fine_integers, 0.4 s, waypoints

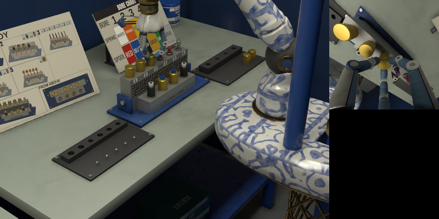R 523 39 168, 0 0 -100, 23 -97 0, 24, tips 0 -19 145, 17 10 146, -18 10 146. Base. Camera -531 1280 938, 54 -67 -52, -78 -62 -1
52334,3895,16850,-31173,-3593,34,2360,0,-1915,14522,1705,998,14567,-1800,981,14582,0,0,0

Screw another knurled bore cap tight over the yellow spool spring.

52388,4062,16969,-30521,7118,-30,860,0,-267,13726,-589,-45,13221,456,-173,13265,-4,-58,0
